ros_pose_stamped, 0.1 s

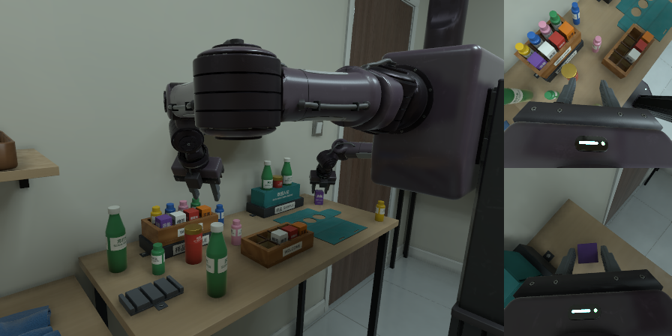R 628 -435 65, 40 -42 -81, -72 -70 1, 48. L 460 314 224, 34 -47 -82, -81 -59 0, 46. Base. Camera -181 748 458, 72 -66 -20, -67 -74 3
right_pose: {position: {x: 0.6279, y: -0.4349, z: 0.0653}, orientation: {x: 0.877, y: -0.369, z: 0.282, w: 0.122}}
right_gripper: {position: 0.0478}
left_pose: {position: {x: 0.4596, y: 0.3143, z: 0.2243}, orientation: {x: 0.849, y: -0.434, z: 0.269, w: 0.138}}
left_gripper: {position: 0.0459}
base: {forward: 0.0000, left: 0.0000, turn_left: 0.000}

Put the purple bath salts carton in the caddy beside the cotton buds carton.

right_pose: {position: {x: 0.6279, y: -0.4348, z: 0.0628}, orientation: {x: 0.877, y: -0.370, z: 0.282, w: 0.118}}
right_gripper: {position: 0.0448}
left_pose: {position: {x: 0.4593, y: 0.3145, z: 0.2244}, orientation: {x: 0.849, y: -0.434, z: 0.269, w: 0.138}}
base: {forward: 0.0001, left: 0.0001, turn_left: 0.000}
